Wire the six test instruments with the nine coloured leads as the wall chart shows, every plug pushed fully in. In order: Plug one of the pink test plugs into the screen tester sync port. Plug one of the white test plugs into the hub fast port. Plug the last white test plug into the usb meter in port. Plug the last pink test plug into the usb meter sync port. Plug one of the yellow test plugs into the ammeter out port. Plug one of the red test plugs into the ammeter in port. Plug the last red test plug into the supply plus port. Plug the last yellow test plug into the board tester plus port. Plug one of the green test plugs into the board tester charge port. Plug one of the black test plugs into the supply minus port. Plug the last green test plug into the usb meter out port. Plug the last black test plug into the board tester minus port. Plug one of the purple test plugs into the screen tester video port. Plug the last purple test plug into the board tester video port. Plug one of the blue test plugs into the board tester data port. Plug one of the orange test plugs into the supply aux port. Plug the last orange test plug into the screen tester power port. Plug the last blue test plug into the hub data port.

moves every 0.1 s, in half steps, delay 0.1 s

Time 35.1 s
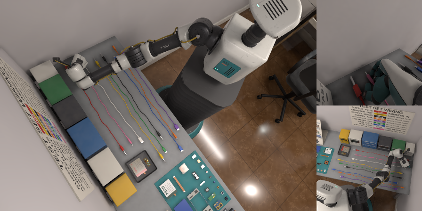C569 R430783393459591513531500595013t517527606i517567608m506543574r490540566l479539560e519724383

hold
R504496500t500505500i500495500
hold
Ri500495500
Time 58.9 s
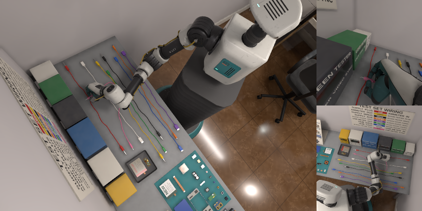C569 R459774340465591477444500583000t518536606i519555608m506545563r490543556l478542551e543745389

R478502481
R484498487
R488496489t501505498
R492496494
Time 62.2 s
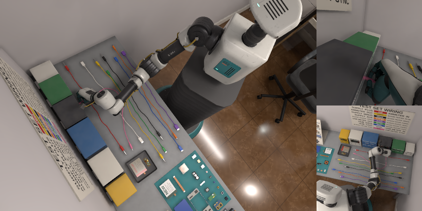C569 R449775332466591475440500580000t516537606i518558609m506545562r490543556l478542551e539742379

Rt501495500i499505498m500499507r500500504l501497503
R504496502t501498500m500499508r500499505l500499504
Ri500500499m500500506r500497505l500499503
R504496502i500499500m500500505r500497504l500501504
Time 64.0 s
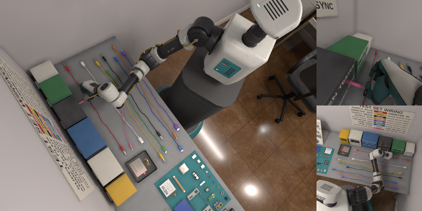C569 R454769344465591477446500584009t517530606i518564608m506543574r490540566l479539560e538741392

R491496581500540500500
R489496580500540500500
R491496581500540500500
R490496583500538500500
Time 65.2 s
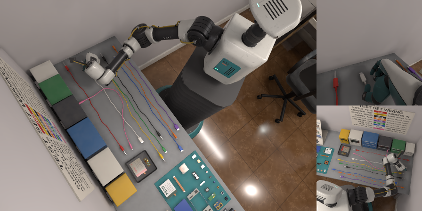C569 R448776393458591506516501599016t517524606i517569608m506543574r490540566l479539560e527726415

hold
hold
hold
hold
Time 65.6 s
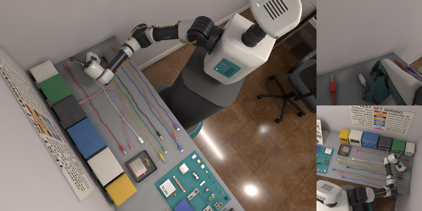C569 R448777394458591507518501598016t517524606i517569608m506543574r490540566l479539560e527726414

R491504504t500498500i500502500
R480510507
R476514507i500502500
R478514507
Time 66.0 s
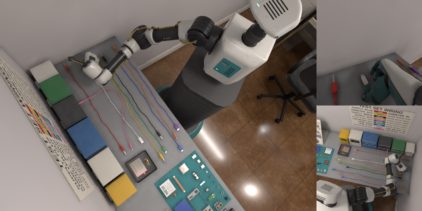C569 R446778395458591507518501598019t517523606i517571608m506543574r490540566l479539560e527727413

R486518504503500499500
R495520502
R502522501
R504518502
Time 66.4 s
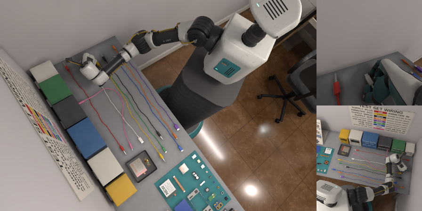C569 R443783395459591508518500598019t517523606i517572608m506543574r490540566l479539560e527729407

R504510500
hold
R503504499t499499501
Rt499504501i500496501
hold
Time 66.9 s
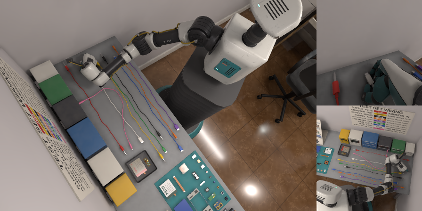C569 R443784396458591508518499598019t518523606i517571607m506543574r490540566l479539560e527730406

Ri500495500
Rt500503500i501495500
Ri501495500
Rt500503500i501495500
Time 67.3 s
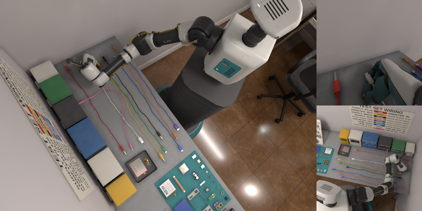C569 R443784395458591508518500598014t518525606i517566607m506543574r490540566l479539560e527730406

Rt499498500i500495500
hold
Ri500496501
Ri501496501
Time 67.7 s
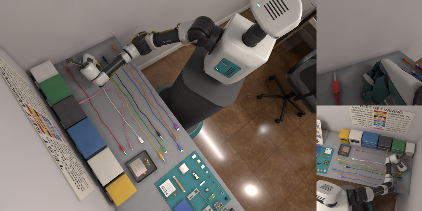C569 R443784396458591508518499598011t518525605i518561607m506543574r490540566l479539560e527730406

Rt499499501i501496501
Ri500495500
Rt499503500i500498499l500500499
Rt500510498i501492495m500500497r500500497l500500498
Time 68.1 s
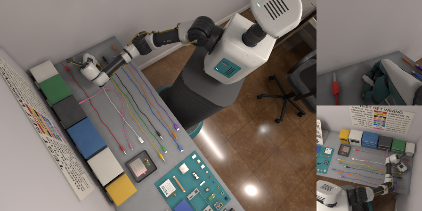C569 R443784396459591508518499598010t518525606i519556608m506543574r490540566l479539560e527730406

Rt501517494i503487491l500500497
Rt500516494i503486491m500500497r500500497
Rt501517492i504482489m500500497r500500497l501501498
Ri504481488m500500497r500500497l501501498
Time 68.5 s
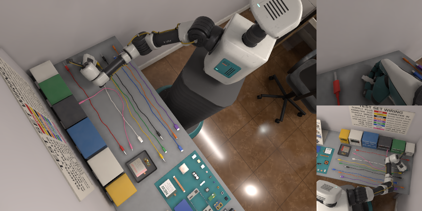C569 R443784395458591508518500598005t518530606i518557608m507543571r490540563l479539557e527730406

Rm500500497r500500497l501501498
Rm500500497r500500497l500500498
hold
Rm500500497r500501497l500500498
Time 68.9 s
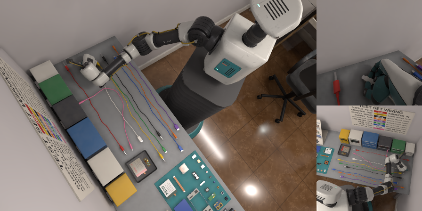C569 R443784395458591508518500598004t518531607i519557608m507544567r490540559l479540554e527730406

R504490502
R502462496
R500430487500496500500i504480486m500501498r499501499l500501498
R500410470499492502500t500511492i503483489r499501499
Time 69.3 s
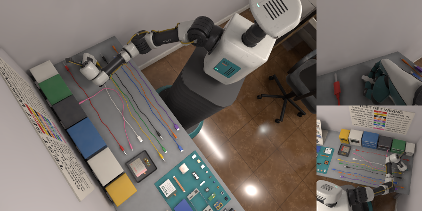C569 R443780395459591508518500598004t518531607i519557609m507544565r490541557l479541552e527729407

R500420457500484500500
R499446443500474500500t501513491i504481487m500501499r500501499
R496470439500470500500t500512492i503482488
R498484444500470500500t500507494i502486491r500501499
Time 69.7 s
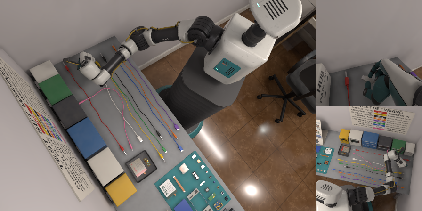C569 R442767385458591502505500600004t518532607i519558609m507545563r490542556l478542551e524725410

R498490461500478500500t499505496i502488494r500501499
hold
R501496494i502488493
hold
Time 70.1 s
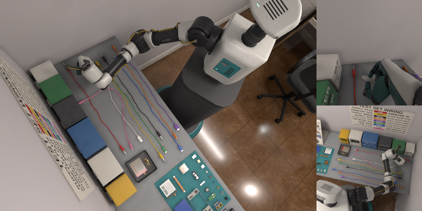C569 R441766379458591497492499600005t518532607i518558609m507545562r490543555l478542551e525728407

hold
hold
hold
hold
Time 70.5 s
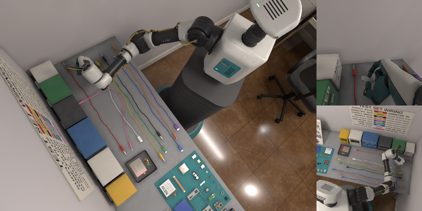C569 R441766378458591497492500600004t517532607i521558609m507545562r490543555l478542551e525728406

R502496501 B494497503
Rt501504496 B485493508
B475488514
B468484518
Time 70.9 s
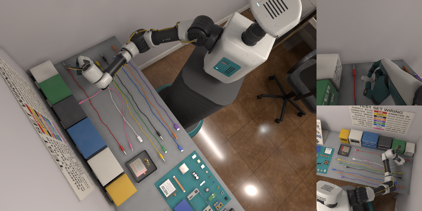C569 R441766379458591497491499600004t517532607i521558609m507545562r490543555l478542551e525728409

B464481520
B462481520
B465483519
B471486516
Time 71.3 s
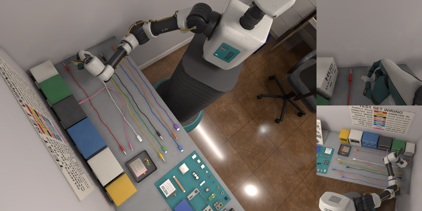C569 R442766387458591494485500599004t518532607i521558609m507545562r490543555l478542551e523728420

B479489512
B490495506
hold
Rt502504496
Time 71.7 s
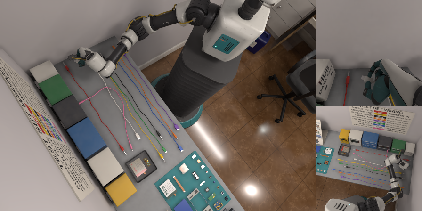C569 R442766390458591492482500598004t518532607i521558609m507545562r490543555l478542551e522728426

hold
hold
hold
hold
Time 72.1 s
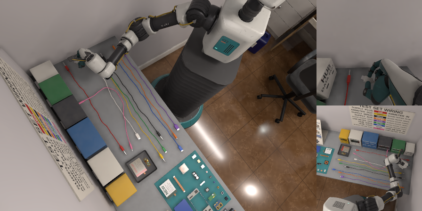C569 R442766389458591493482500598004t519532607i521558609m507545562r490543555l478542551e522728426

hold
hold
hold
hold
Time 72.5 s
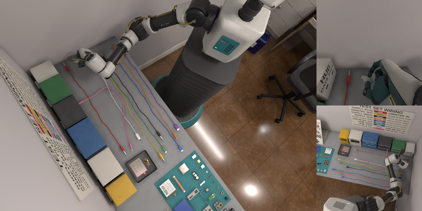C569 R442766389458591493482500598004t519532607i521558609m507545562r490543555l478542551e522728426

hold
hold
R492500504500488500500
R481504506500474500500
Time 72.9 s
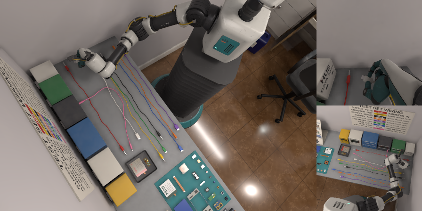C569 R442766389458591493482500598004t519532607i521558609m507545562r490543555l478542551e522728426

R474508509500466500500
R474508509500466500500t501505496i500487492
R476506510499468502500
R477504509499466502500
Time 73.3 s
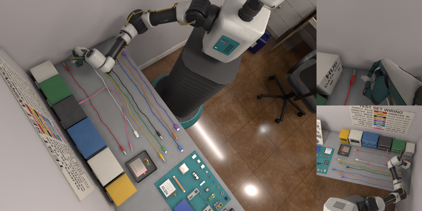C569 R436769391461591484461499592004t519532607i521558609m507545562r490543555l478542551e521724434

R476506508500466500500
R476506508500468500500t501507495i500485490
R485502504498480499500t502508495i501483489
R496498502t502510494i501482488
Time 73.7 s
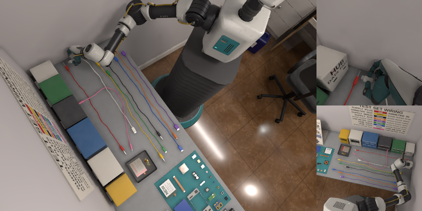C569 R432771392466591476442500581004t519532606i520558609m507545562r490543555l478542551e518716442

Rt502506496i502486491
Rt500504497i502489493
hold
hold
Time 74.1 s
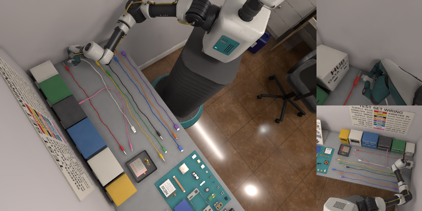C569 R431771392466591475440500580004t521532607i518557609m507545562r490543555l478542551e517714443

R480502491504498505500
R458508484509498508500
R449512475512498508500t499505496i503488492
R449512475510498507500t499507495i503486491
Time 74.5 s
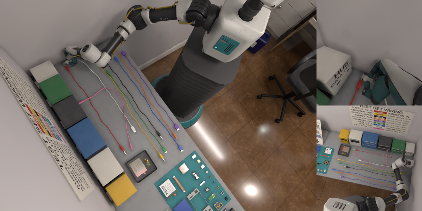C569 R426772391464590477440496580004t521532607i518557609m507545562r490543555l478542551e519720437

R455510477t500509494i502484489
R464508482502500504500t501511493i500482487
R474502485502500504500t502512492i503481486
R482498488t501515491i505480486
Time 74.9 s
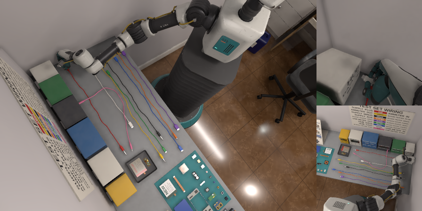C569 R417774386462590480439492579004t520532607i518558609m507545562r490543555l478542551e520726420

R488496489t500513492i504481487
R493496493500500500500t500508494i503486491
R498496492t500504496i503488493l500501500
R500494493i502488493
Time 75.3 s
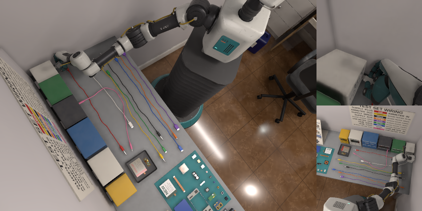C569 R414775384462590481439491579005t520532607i519558609m507545562r490543555l478542551e519726413

R498494492499500502500t500505496i501487492
R498494492t500506496i499484490
R498496496t501509494i504484489l500499500
Rt501511493i504482488
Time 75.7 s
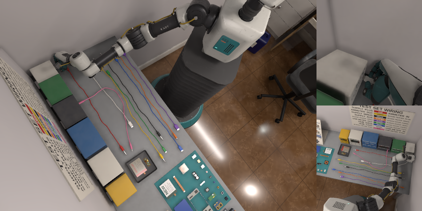C569 R414775384461590481440491579005t519532607i518558609m507545562r490543555l478542550e519726411

Rt501513492i504481487
Rt501514491i505479485
Rr500500501
R498494496500502500500i505480486
R496494492
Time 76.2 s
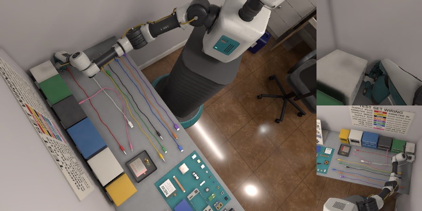C569 R413775384461590481439491579005t519532607i518558609m507545562r490543556l478542550e519726411

R494492491
R491492496
R492492494
R495492489
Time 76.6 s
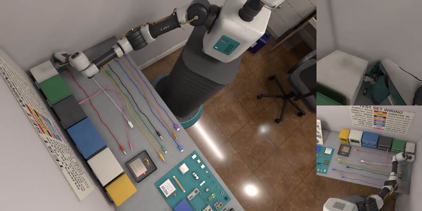C569 R413775384462590481440491580004t518532607i518558609m507545562r490543556l478542550e519725409

R495492487
R491494492
R491494492499500502500
R491492489t502515491
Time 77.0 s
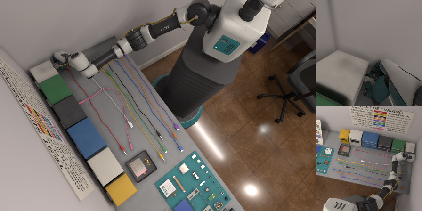C569 R412775383461590482441491580004t517532607i518558609m507545562r490543556l478542550e519725407

hold
R495494489
hold
hold
R501494496t501508497i502489494
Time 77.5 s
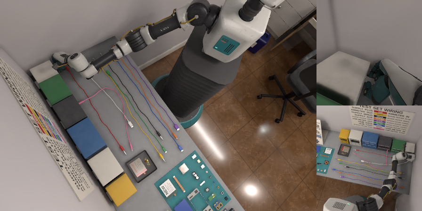C569 R411774383461590482441490580004t517532607i518558609m507545562r490543556l478542550e518724405

R501496498t500500499i500499500
R503496499t500497500i500502500
R503496499t500495501i500504500
Rt500493501i499508499m500499503r500499502l500499501
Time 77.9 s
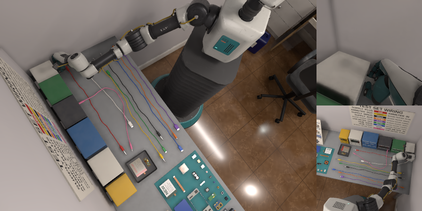C569 R411775383461590481441491580006t517531607i518559610m507545562r490543556l478542550e519725406

R503494502t500498500i499508498m500499506r500500504l501498505
R509498508t500502499r500499504l501499504
R514502515i500505498m500500506l501498504
R513502516m500500505r500497504l501499504
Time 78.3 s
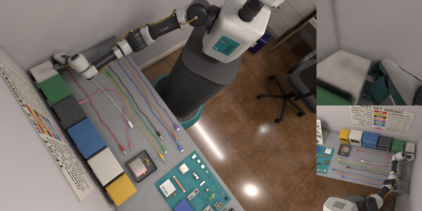C569 R412775382461590481440491580012t517527607i517565608m507544568r490543560l478540554e519725407

Rm500499505r500498504
Rt501505500i499502501r500499505l500500503
Ri499501501
hold
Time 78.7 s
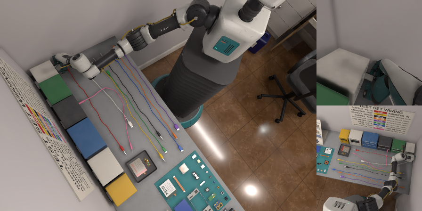C569 R413776382461590482440490579009t517530607i518566607m507543573r490540564l479539558e520726409

hold
hold
Rt500498500i499500500
Rt500501498i500495498m500500499r500500499
Rt501508495i502490495m500500497r500500497l501501498
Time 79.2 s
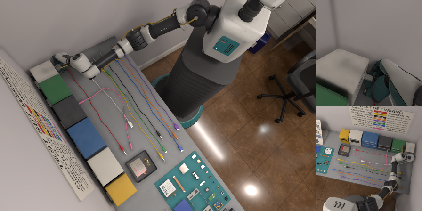C569 R413776383460590482440490579005t518533607i518565608m507543574r490540566l478539559e520726409

Rt502514492i503485492l501501497
Rt502514492i503486492m500500497r500500497
Rt501517491i502484491m500500497r500500497l501500498
R502494504m500500497r500500497l501500498
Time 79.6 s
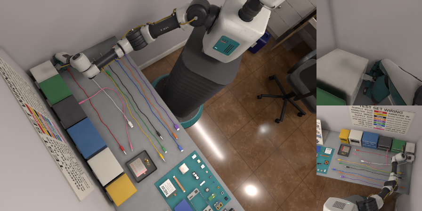C569 R413776384460590482441490580002t519534605i520561607m507543571r490540563l479540557e520726409

Ri499483489m500500497r500500497l500500498
R500492500m500500497r500500497l500500498
R500494500
R501494498t503516490m500500497r500501497l500501498
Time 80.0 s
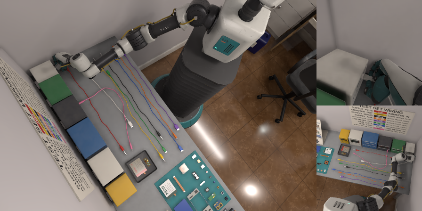C569 R413776383460590482441490580002t517535606i519561608m507543567r490540560l479540554e520726409

R501494496
R501494491
R500494493m500501499r499501499l500501499
R496492495
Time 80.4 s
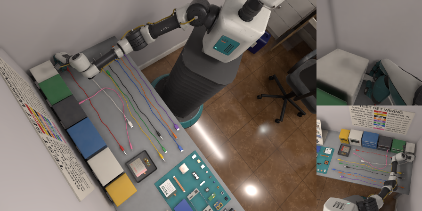C569 R413776383461590482441491580002t517535606i518561608m507543564r490541557l479540552e519726408

hold
R498492492m500501499r500502499
hold
R495492494
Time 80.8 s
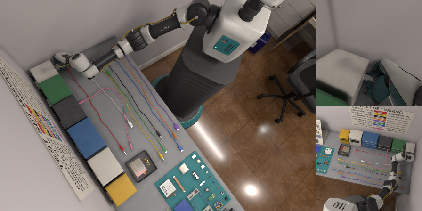C569 R413776383461590482441491580002t517535606i518561608m507545563r490542556l478541551e519726407

hold
R498492489
R496492488
R494492491
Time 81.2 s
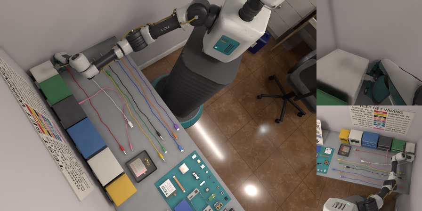C569 R413776383461590482441491580003t516535605i518561608m507545562r490543556l478541551e519725407

hold
R496492488
R495492487
hold
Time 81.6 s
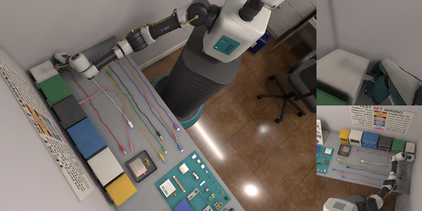C569 R413776383461590482441491580002t516535605i518561608m507545562r490543556l478541551e519725406

R493490488
hold
hold
R497494493t503508496i502491495
R501494496t501500500i500499500
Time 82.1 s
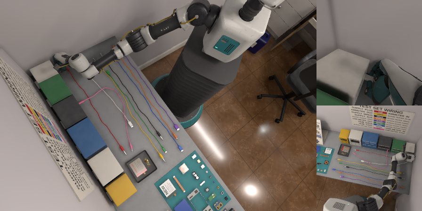C569 R413776383461590482441491580002t516535605i518561608m507545562r490543556l478541551e519725406

R502496497t500498500i500502500
R503496495t500496501i500503500
R504496498
Rt500498500i500501500
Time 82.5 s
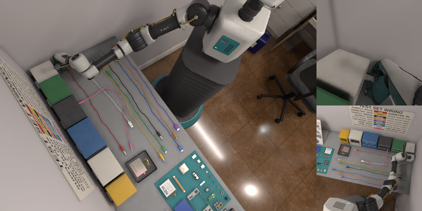C569 R413776382461590481441491580006t516533605i518563608m507545562r490543556l478541551e519726407

hold
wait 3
R505494503
hold
hold
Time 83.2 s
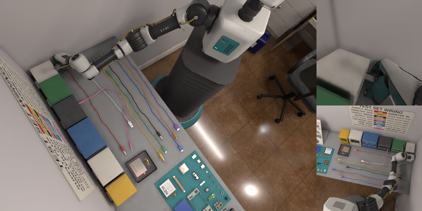C569 R413776382461590481441491580008t516531605i518564608m507545562r490543556l478541551e519726407

Ri500500499
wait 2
R520474509497500498500
R539456514493500496500
R561452503490492493500
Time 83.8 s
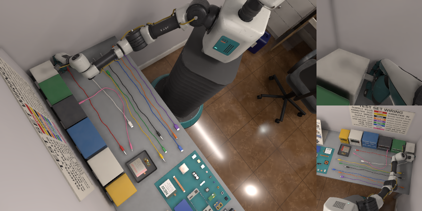C569 R414775383461590481441491580008t516531605i518565608m507545562r490543556l478541551e519726410

R578464485490482490500t500498500i499501500m500499503r500499502l500499502
R584478465491472492500t500495501i499503500m500499506r500496503l500499504
R579488452495464494500t501495501r500499505l500499503
R574496444498460496500m500500506r500499503l501499505
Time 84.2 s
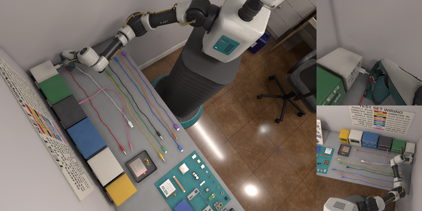C569 R427768381467590472433498574010t516529605i517566607m507544565r490542558l478540553e519723431

R571498442499458497500m500500506r500501505
R568498442499460497500l501499504
R567496444500460500500l500500502
R567496444500460500500m500500501r500500502
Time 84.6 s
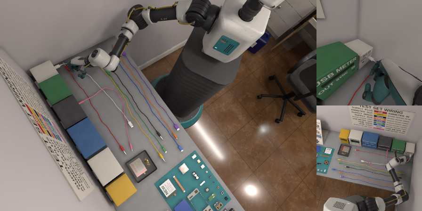C569 R441768369477591464415500553014t517526606i517568607m507544573r490541563l479539558e521721440

R567498444500460500500
R567496444498460499500r500499501
R566498446498460499500r500499501
R567496444500460500500
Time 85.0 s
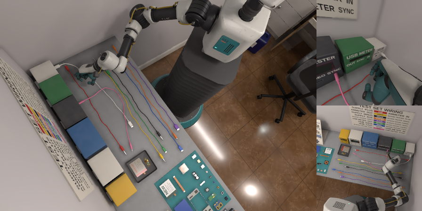C569 R454768358488591459404500528014t517526606i517568607m507544574r490541565l478539559e523723442

R565498443500460500500
R565496443500460500500
R565496443500460500500
R564496445500460500500
